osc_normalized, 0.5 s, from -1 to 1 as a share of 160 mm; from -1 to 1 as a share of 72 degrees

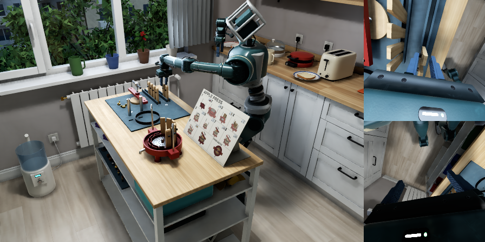R 249 -151 360, -1 0 -100, -1 100 0, 110. L 627 13 133, 13 -11 -98, -64 -77 0, 28. Base. Camera -233 1947 1000, 30 -82 -49, -94 -34 -1

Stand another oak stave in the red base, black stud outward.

[0.000, 0.000, 0.000, 0.000, 0.000, 0.000, -1.00, -0.002, 0.005, -0.012, 0.000, 0.000, 0.000, 1.00, 0.000, 0.000, 0.000]
